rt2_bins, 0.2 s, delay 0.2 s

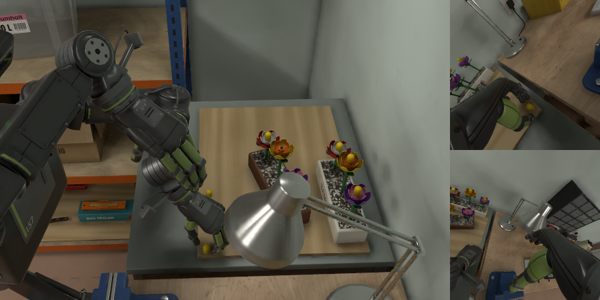R 401 -51 396, 0 1 -100, 97 -25 0, 96, tips 15 -12 123, 21 106 124, 4 106 125, -13 107 122, -28 104 102. L 440 50 37, 0 -1 -100, -97 26 0, 31, tips 15 -24 124, 24 -70 125, 6 -70 125, -10 -41 66, -22 -39 59. Base. Camera 567 -610 998, -9 71 -70, 99 13 0

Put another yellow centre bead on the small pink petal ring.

0 128 128 128 128 128 128 0 128 128 128 128 128 128 128 128 128 128 128 128 128 128 128 128 128 127 128 128 128 171 128 128 128 128 128 128 128 128 128 128 128 128 128 128 128 128 128 128
